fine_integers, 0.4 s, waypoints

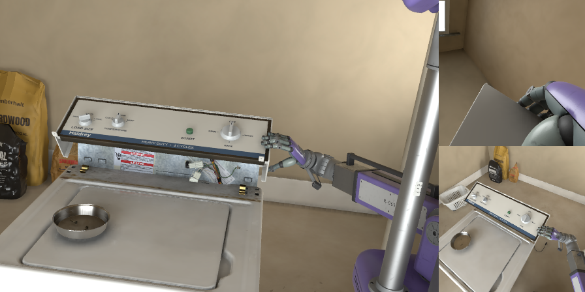R 454 467 1066, -18 96 -22, -47 11 88, 93, tips 16 -19 120, 21 103 117, 4 99 124, -13 106 119, -28 103 98. Camera -1043 518 1636, 94 6 -35, 10 -99 9
45442,46656,106616,-7304,22106,18491,9310,1596,-1938,11964,2118,10281,11693,408,9930,12374,-1278,10581,11896,-2795,10273,9764

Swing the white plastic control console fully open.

46180,46866,110643,-4417,23876,21208,9063,1710,2755,12150,2042,9118,11918,455,9141,12476,-1256,9877,12090,-2825,10247,9723
